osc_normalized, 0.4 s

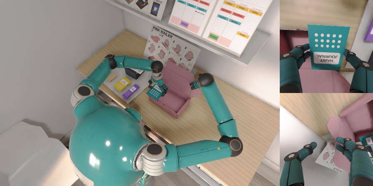R 574 -147 254, 48 25 -84, -76 60 -25, 50, tips 0 -34 145, 12 33 147, -12 33 147. L 457 81 114, -1 -1 -100, 0 100 -1, 85, tips 0 53 146, 12 -49 147, -12 -49 147. Base. Camera -91 -382 1190, 35 42 -84, 66 -74 -9

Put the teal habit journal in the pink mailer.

[0.000, 0.000, 0.000, 0.000, 0.000, 0.000, 0.20, 0.000, 0.000, 0.000, 0.000, 0.000, 0.000, 0.000, 0.000, 0.000, 0.169, -0.420, -0.099, 0.009, -0.005, 0.015, -0.11, 0.000, 0.000, 0.000, 0.000, 0.000, 0.000, 0.000, 0.000, 0.000, 0.000, 0.000, 0.000]
